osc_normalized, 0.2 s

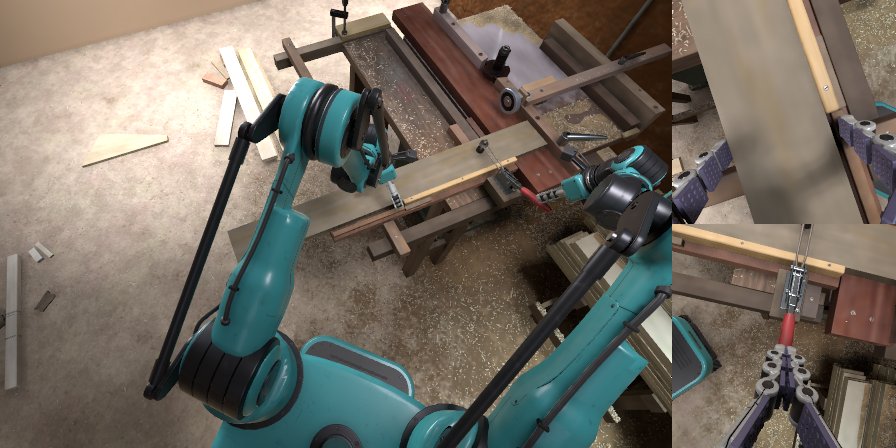R 686 -294 959, 25 24 -94, 71 -71 1, 0. L 632 86 855, 16 -28 -95, -79 -62 5, 116. Camera 37 24 1766, 42 17 -89, 37 -93 0

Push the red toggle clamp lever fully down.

[-0.017, -0.017, -0.074, 0.000, 0.000, 0.000, 0.99, 0.000, 0.000, 0.000, 0.000, 0.000, 0.000, -1.00]
